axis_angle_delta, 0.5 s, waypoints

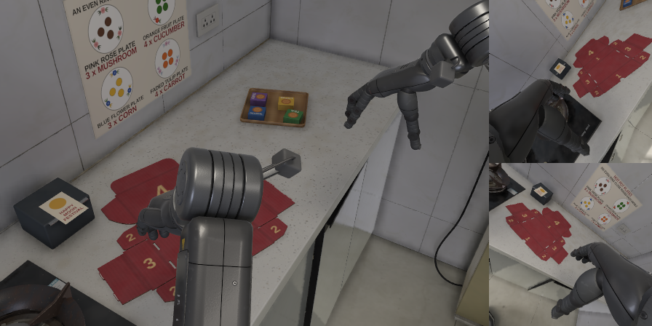R 401 -173 325, -1 0 -100, 100 0 -1, 96, tips 15 -12 123, 21 106 124, 4 106 125, -13 107 122, -28 104 102. L 514 198 289, -1 2 -100, -94 35 2, 96, tips 15 12 123, 21 -106 124, 4 -106 125, -13 -107 122, -28 -104 102. Base. Camera 209 505 777, 45 -64 -62, -82 -58 0

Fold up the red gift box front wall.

right position: 0.0 0.0 0.0
left position: 0.1 -3.0 -6.6; rotation: 0.02 0.02 -1.00 33.4
